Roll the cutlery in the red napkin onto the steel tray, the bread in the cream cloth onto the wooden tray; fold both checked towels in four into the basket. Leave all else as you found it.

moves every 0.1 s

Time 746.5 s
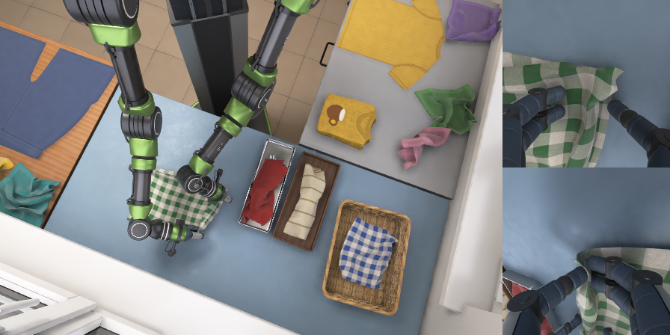C577 R456811260550587503417547529000t500494642i512509645m488508645e422732340 L471814294499600501594501465045t500532646i512470646m488470646e505727364

Li500499500m500499500
hold
hold
Li500498501m500498501
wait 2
Lt500497499i500501500m500501500
L501503501t500493498i500504499m500504499
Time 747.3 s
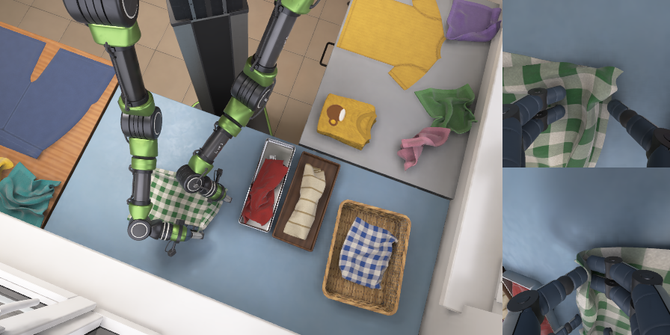C577 R456811260550587503417547529000t500494642i512509645m488508645e422732340 L471814294499600500594501465045t500532646i512470646m488470646e505727364

Lt500488497i500508499m500508499
Lt500482495i500514497m500514497
L501502502t500481494i500516497m500516497
Lt500487496
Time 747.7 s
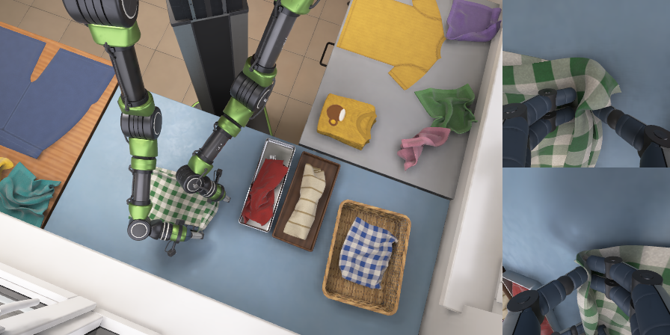C577 R456811260550587503417547529000t500494642i512509645m488508645e422732340 L471814294499600500594501465012t500512640i512483643m488483644e505727364

L501502502t500496500i500506500m500506500
Lt500502503i500501501m500501501
L501502502t500504504i500499502m500499502
Lt500504503i500498502m500498502
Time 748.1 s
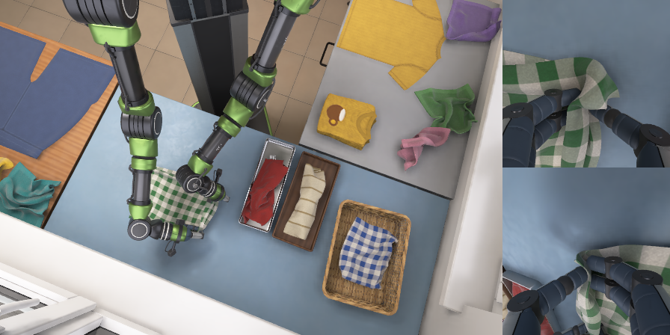C577 R456811260550587503417547529000t500494642i512509645m488508645e422732340 L471814295499600500594501465008t500512642i512487644m488486644e505727364

Li500497502
Lt500503502
Lt500504502i500496502m500496502
Lt500508502i500493502m500493502
L501502502t500512502i500490502m500490502
Lt500513502i500489502m500489502
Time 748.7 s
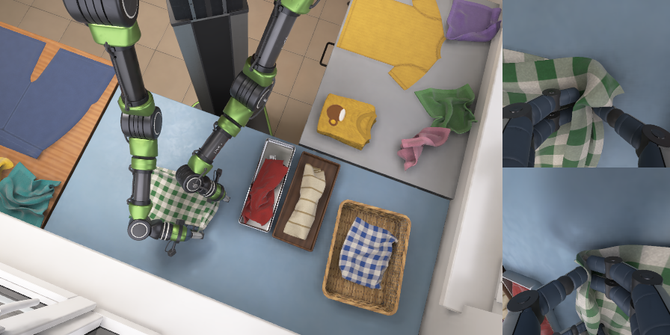C577 R456811260550587503417547529000t500494642i512509645m488508645e422732340 L471814294500600500594500465019t500519644i512483645m488483645e505727364

Lt500512502i500489502m500489502
Lt500508501i500489502m500489502
Lt500506501i500490502m500490502
Li500491502m500491502
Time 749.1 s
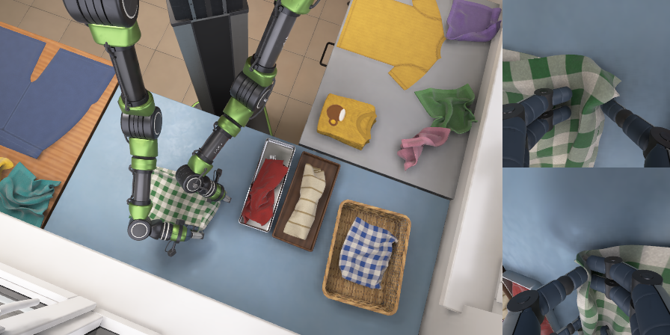C577 R456811260550587503417547529000t500494642i512509645m488508645e422732340 L471814294499600500594501465034t500527645i512476646m488476646e505727364

Lt500499500i500499501m500499501
Lt500490497i500506499m500506499
L501503502t500482494i500513497m500513497
L501502502t500479493i500516496m500516496
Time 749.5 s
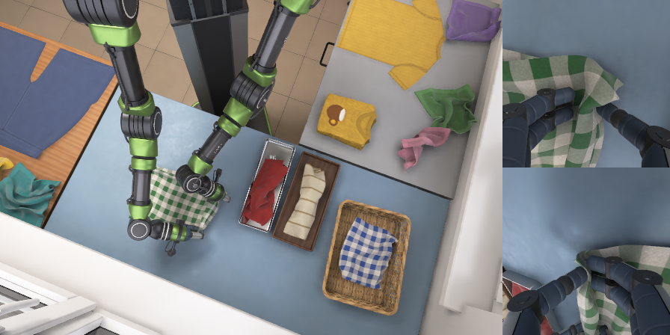C577 R456811260550587503417547529000t500494642i512509645m488508645e422732340 L471814295499600500594501465017t500516642i512482644m488482644e505727364

Lt500485494i500514496m500514496
L501501502t500493499i500507499m500507499
L501501502t500501502i500502501m500502501
Lt500504504i500499502m500499502
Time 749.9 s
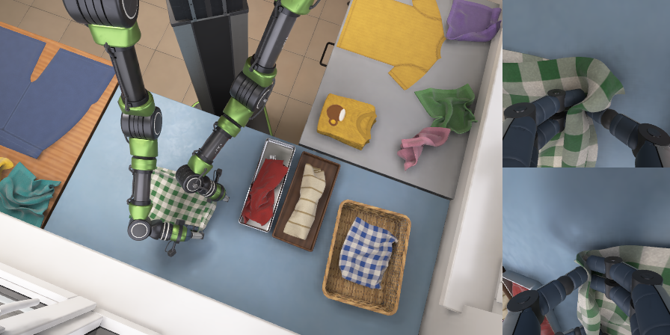C577 R456811260550587503417547529000t500494642i512509645m488508645e422732340 L471815295500600500594500465001t500508640i512490643m488490643e505727364

L501502502t500505503i500498502m500498502
Lt500505503i500497502m500497502
L501503501
Lt500503502i500496503m500496503
L501503502t500504502i500495503m500495503
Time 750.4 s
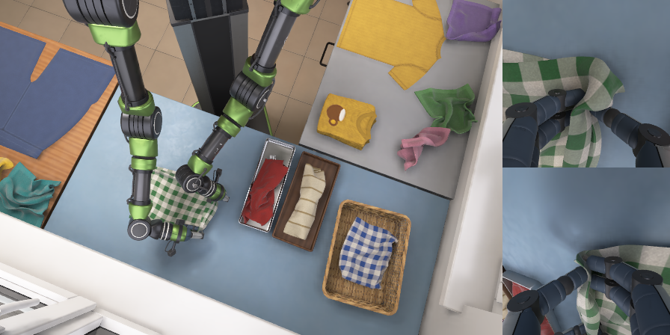C577 R456811260550587503417547529000t500494642i512509645m488508645e422732340 L471815295500600500594500465004t500512643i512490643m488491643e504727364

Lt500506502i500492503m500492503
L501503502t500509502i500490503m500490503
Lt500509502i500489503m500489503
L501503502t500509502i500489503m500489503
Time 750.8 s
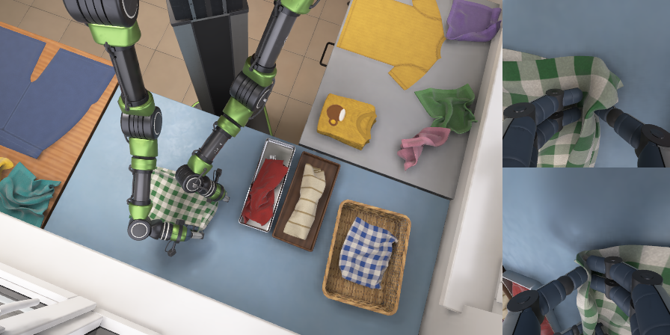C577 R456811260550587503417547529000t500494642i512509645m488508645e422732340 L471814294500600500594500465013t500517644i512487645m488487645e504727364

L501503502t500508502i500489503m500489503
Lt500507502i500489503m500489503
L501502503t500506502i500489503m500489503
Lt500501501i500495502m500495502
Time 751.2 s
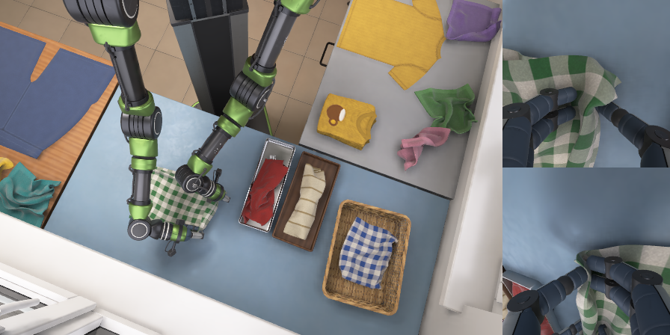C577 R456811260550587503417547529000t500494642i512509645m488508645e422732340 L471814294500600500594500465025t500522646i512481646m488481646e505727364

hold
Lt500497499i500501500m500501500
L500503503t500490496i500506498m500506498
Lt500483493i500512496m500512496
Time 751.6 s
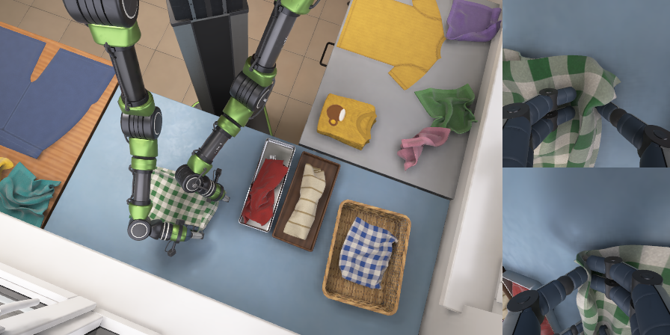C577 R456811260550587503417547529000t500494642i512509645m488508645e422732340 L470814295499600500594501465018t500518644i512482645m488482645e505727364

Lt500480491i500515495m500515495
Lt500486494m500512496
L501501501t500494499i500506499m500506499
L501501501t500500502i500502501m500502501
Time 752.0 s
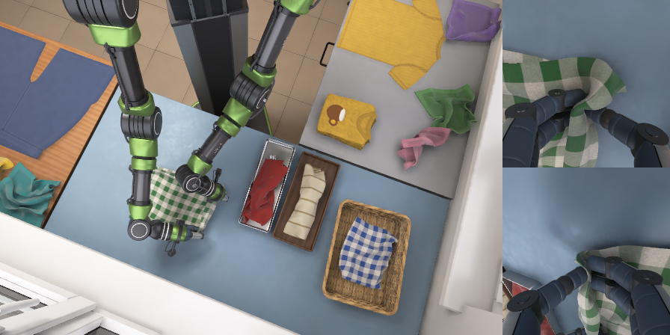C577 R456811260550587503417547529000t500494642i512509645m488508645e422732340 L470815295500600500594501465000t500506640i512490643m488491643e504727364

L501502501t500503503i500500502m500500502
Lt500504503i500499502m500499502
hold
Lt500503502i500497502m500497502
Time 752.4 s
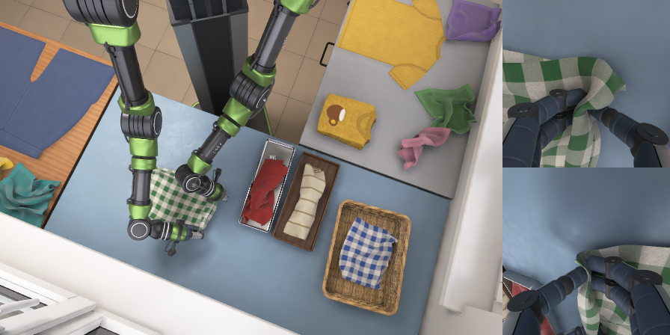C577 R456811260550587503417547529000t500494642i512509645m488508645e422732340 L470814295500600500594501465001t500510643i512491644m488492644e504727364

Lt500504502i500495502m500495502
L501502501t500506502i500493502m500493502
Lt500507502i500492502m500492502
Lt500508502i500492503m500491503
Lt500508502i500492503m500492503
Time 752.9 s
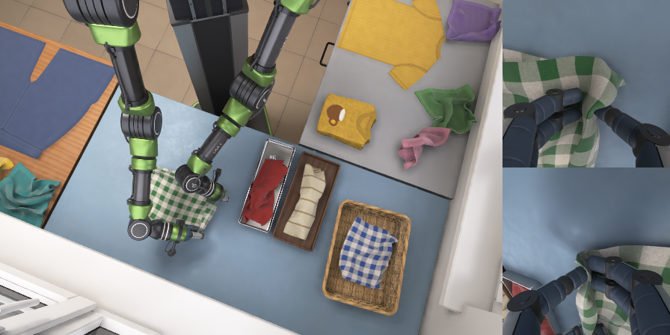C577 R456811260550587503417547529000t500494642i512509645m488508645e422732340 L470814295500600500594500465009t500514644i512488645m488488645e504727364

Lt500506502i500494503
L501502503t500503501i500495502m500495502
Lt500495499i500501500m500501500
Lt500490496i500505498m500506498
Lt500487495i500508498m500508498
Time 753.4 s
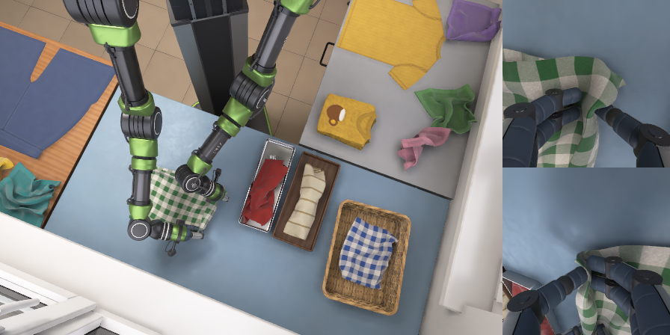C577 R456811260550587503417547529000t500494642i512509645m488508645e422732340 L470814295499600500594501465009t500513644i512488645m488487645e504727364

L501502502t500491496i500506498
Lt500492497i500507498m500507498
L501502501t500494498i500505499
Lt500496499i500504499m500504499
Lt500498500i500502500m500502500
L501503502t500499500i500501500m500501500
Lt500501501i500499501m500499501
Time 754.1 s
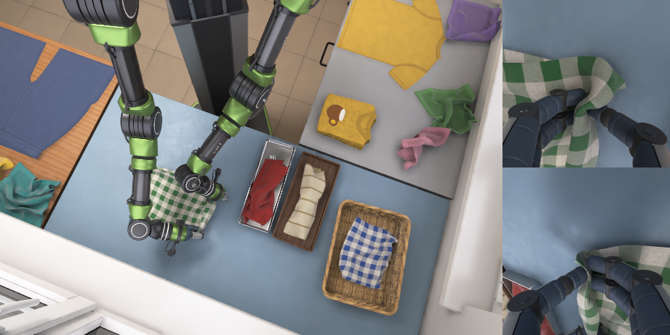C577 R456811260550587503417547529000t500494642i512509645m488508645e422732340 L470814295499600500594501465000t500509643i512492644m488492644e504727364

Lt500497499i500502500m500502500
L501502502t500494498i500504499m500504499
Lt500488494i500508497m500508497
Lt500486493i500511496m500510496
Lt500486493m500511496
hold
L501503502i500511496
hold
L501502502
Lt500486493
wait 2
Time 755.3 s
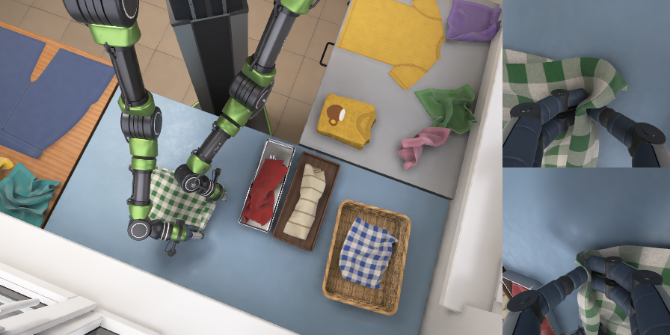C577 R456811260550587503417547529000t500494642i512509645m488508645e422732340 L470814295500600500594500465000t500507642i512493644m488493644e504727364

L501503502
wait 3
R500496501500501501500 L501498502499500500500
R500492501500501502500 L502493502498501500500
R500486501500503503500 L501486502496502501500
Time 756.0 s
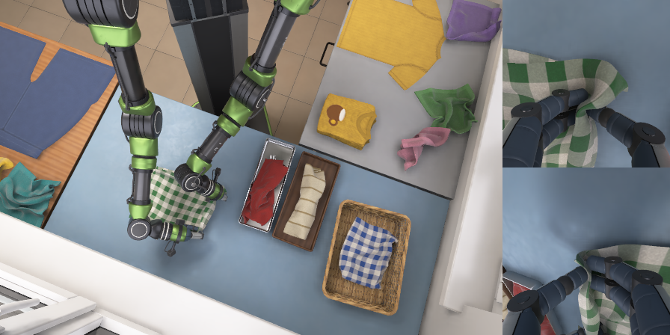C577 R456811260549587503417546530000t500494642i512509645m488508645e422732341 L470814295500600499594500465000t500507642i512493644m488493644e504727364

R500481502500504505500 L501479501494503501500m500511495
R500477502500504506500 L501474501493503502500i500511495
R500476502500504506500 L502472501493503502500
R500479501500504505500 L501475500494502502500
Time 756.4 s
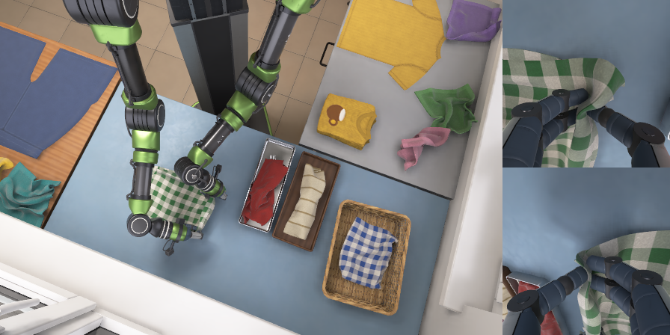C577 R455804260544590501415541534000t500494642i512509645m488508645e423735347 L470806295497600492592499461000t500506642i512494644m488493644e509731370

R500484501500503504500 L501481500495502502500
L501488501
hold
R500497501500501500500 L501497501499500500500
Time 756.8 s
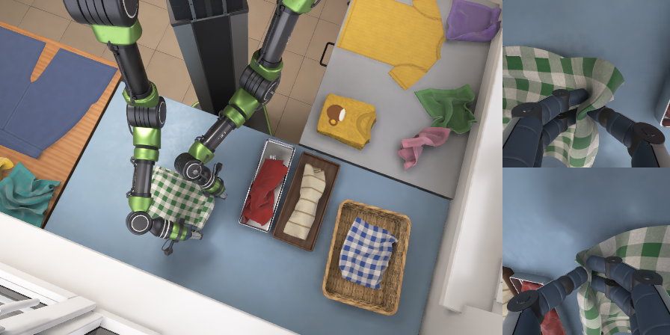C577 R455801260541591500415539535000t500494642i512509645m488508645e424735350 L470802295496599489592499460000t500506642i512494644m488493644e511732373

hold
hold
R501499501
hold
hold
hold
R501500501
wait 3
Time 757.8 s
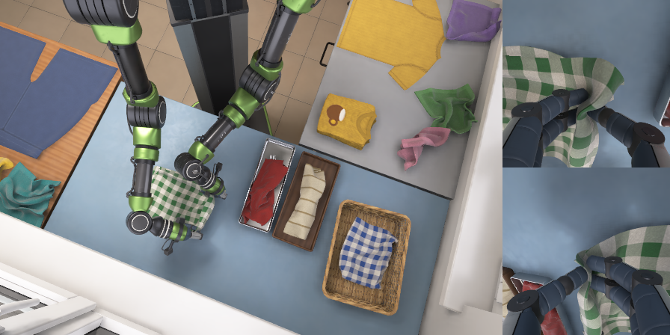C577 R455801260542591500415539536000t500494642i512509645m488508645e424735350 L470802295496599489592499460000t500506642i512494644m488493644e511732373

R500497502500501501500 L501497501499501500500
R500494502500502502500 L501494500497502499500
R498488502500504503500 L501488500494504498500
R497482503499506505500 L501482500492506498500
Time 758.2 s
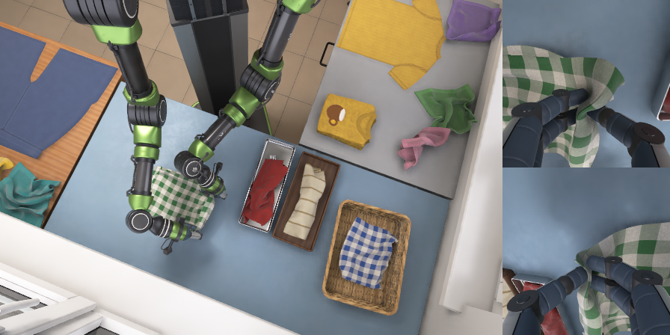C577 R455799260540592499415537538000t500494642i512509645m488508645e424736351 L470800294497599485591496458000t500506642i512494644m488493644e511733374

R495477503499508506500 L502476500489508497500
R494473504500509507500 L502472499487509497500
R494471503500510508500 L503470499486509496500
R494470504500510508500 L503469498486510496500
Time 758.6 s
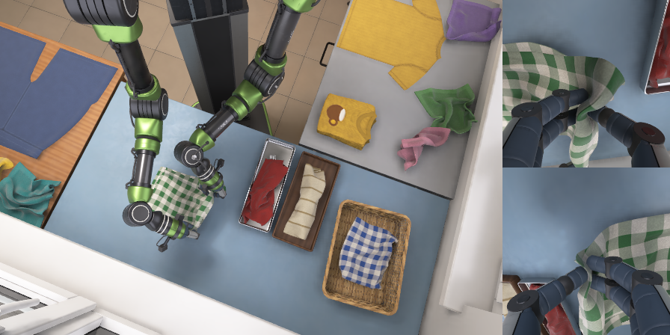C577 R453792261533594496417532545000t500494642i512509645m488508645e425737357 L470793294498597474587489452000t500506642i512494644m488493644e515735380

R494469504500510508500 L503468498486510496500
R493469504499511506500 L504468498488510496500
R494467504499511504500t500513494 L504467497490510496500
R494467505499511502500 L505466497492510497500
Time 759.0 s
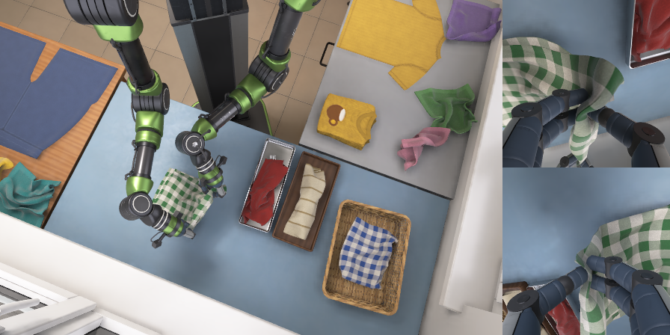C577 R450783261526596492420526554000t500494642i512509645m488508645e426738362 L471783292499592462580478445000t500506642i512494644m488493644e519737385

R495465505499510501500 L505465497494510497500
R495464506498510499500i500487494m500488494 L506464497496510497500
R496464506498510498500t500513493 L506463497497511498500
R496464506498510498500 L506463497497511498500
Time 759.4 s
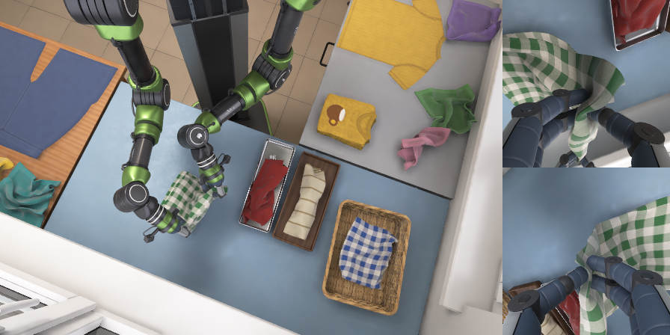C577 R448771263525596487428527563000t500494642i512509645m488508645e426739366 L473770291496590457572472436000t500506642i512494644m488493644e521737387

R496463505497510497500 L507464497497510497500
R498463505497509496500 L507463497497508496500
R500462504496507495500 L508462497496506494500
R503461502495505494500 L508461497495504492500
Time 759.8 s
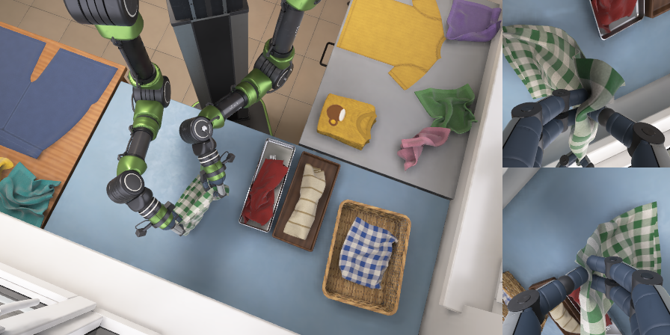C577 R448759264528594481435533569000t500494642i512509645m488508645e426739368 L475759289497589454564467431000t500506642i512494644m488493644e522738388

R506460500493503493500 L509460497495501491500
R508459499492502492500 L510459497494500489500
R509459499492501491500 L511459497494499489500
R510459499492500490500 L511459497494498488500
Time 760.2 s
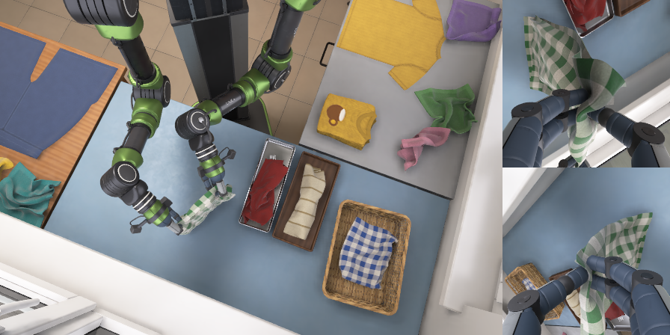C577 R450746263535590473440543567000t500494642i512509645m488508645e426739369 L478746288506586449560456433000t500506642i512494644m488493644e520737386

R510459499492500490500 L511459497494498489500
R510459499491500491500 L510459497494498488500
R510459499491500491500m500488495 L510459497493498488500
R510459499491500491500 L510459497493499488500
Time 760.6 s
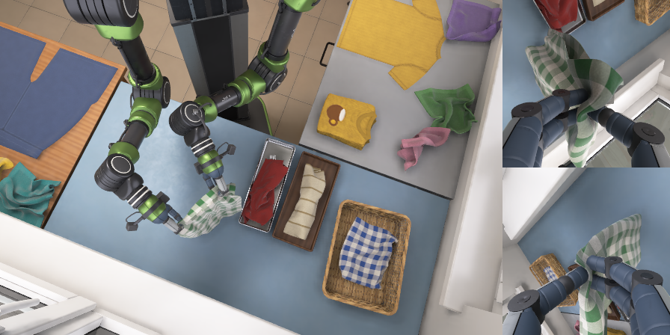C577 R453735262543584466444554563000t500494642i512509645m488508645e425739368 L481735286517582445555446437000t500506642i512494644m488493644e517736384

R510459498492501490500 L511459497493499489500
R510459499492501490500 L511460497494498489500
R509462499492500491500 L511462498494498489500
R508466499493500492500 L509466498495498490500
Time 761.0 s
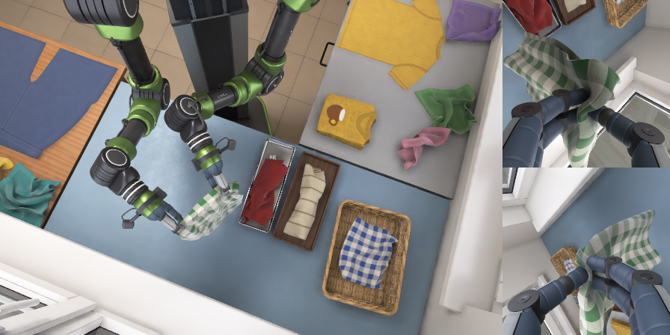C577 R456721261551575458451566558000t500494642i512509645m488508645e425739367 L485721285528574439548434442000t500506642i512494644m488493644e514735381

R507474500495500494500 L508474499496499492500
R505481500496500496500 L505481499497499495500
R504489501 L504489500
R502494501 L502494501
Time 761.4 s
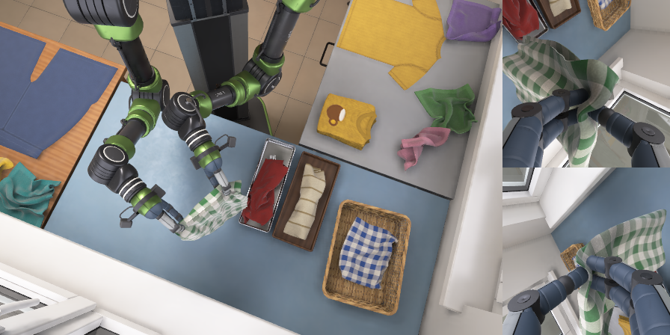C577 R457716260554571455454570555000t500494642i512509645m488508645e425739365 L487715284533571437545430445000t500506642i512494644m488493644e513734380

L501497502499500499500
hold
hold
L501500501
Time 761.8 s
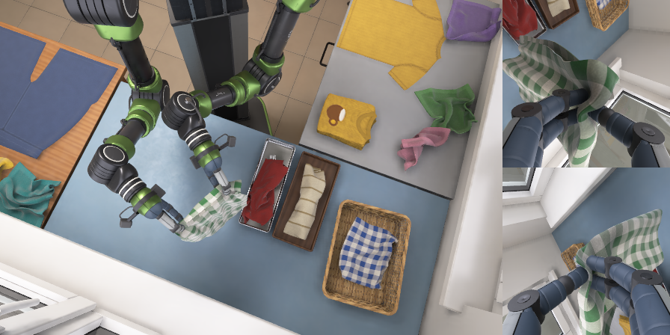C577 R458715260555571455454570555000t500494642i512509645m488508645e425739365 L487715284534570437545429445000t500506642i512494644m488493644e512734380

hold
hold
hold
hold
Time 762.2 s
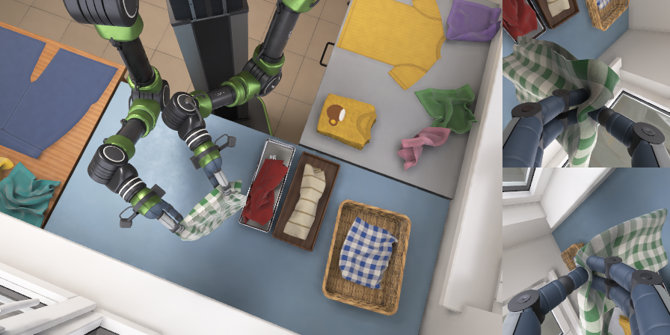C577 R458715260555571455454570555000t500494642i512509645m488508645e425739365 L487715284534570437544429445000t500506642i512494644m488493644e513735380

hold
hold
hold
hold
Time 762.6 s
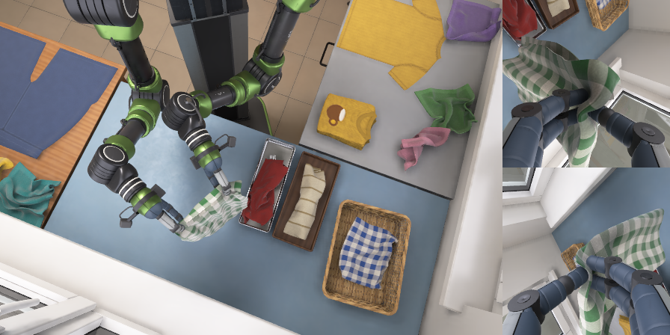C577 R458715260555571455454570555000t500494642i512509645m488508645e425739365 L487715284534570437544429445000t500506642i512494644m488493644e513735380

hold
hold
hold
hold
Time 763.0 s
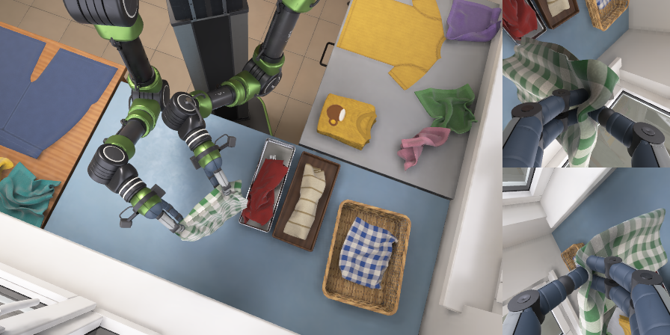C577 R458715260555571455454570555000t500494642i512509645m488508645e425739365 L487715284534570437544429445000t500506642i512494644m488493644e513735380

hold
hold
hold
B500500504
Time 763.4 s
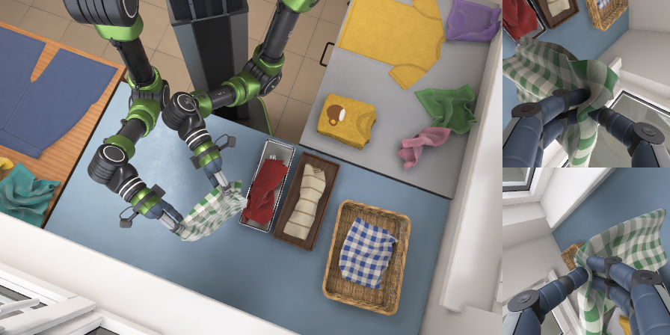C577 R458715260555571455454570555000t500494642i512509645m488508645e425739365 L487715284534570437545429445000t500506642i512494644m488493644e513735380

B502501514
B503503528
B505504542
B506505553
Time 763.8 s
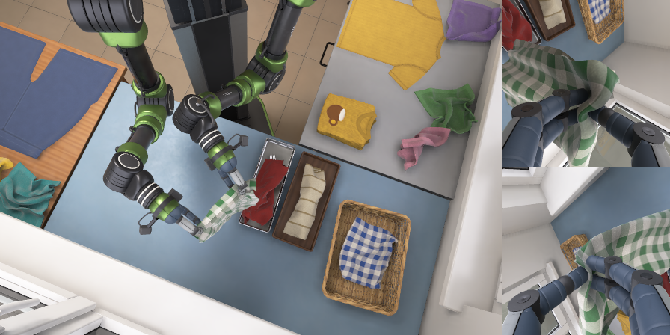C577 R473715258559570460450570550000t500494642i512509645m488508645e430739360 L500715285540570440549429450000t500506642i512494644m488493644e516735382

B507506563
B507507570
B507507574
B508507575
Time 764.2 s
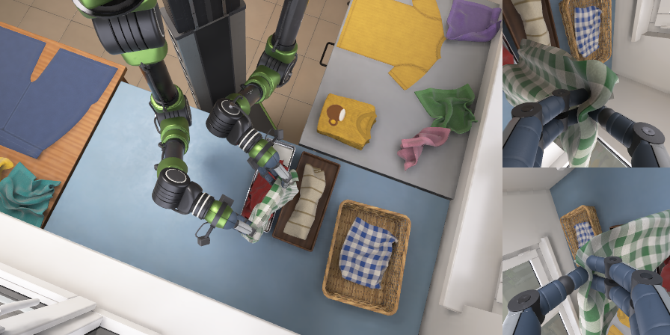C577 R504715258565571472441570540000t500494642i512509645m488508645e444739350 L525715289550570449558429460000t500506642i512494644m488493644e524735388

B508507573
B507507568
B506506561
B505505552
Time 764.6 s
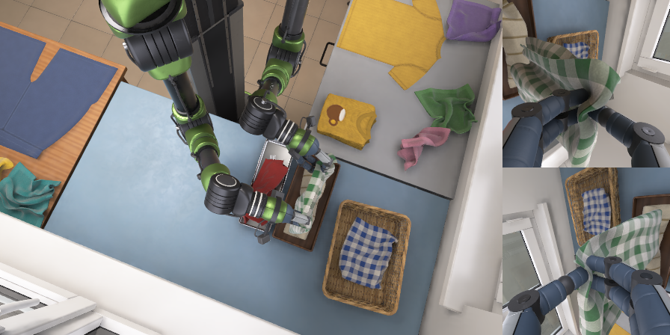C577 R540715266569571487434570526000t500494642i512509645m488508645e460739343 L554715300560570461565429473000t500506642i512494644m488493644e530735396

B504504540
B503503527
B502501513
R499499501
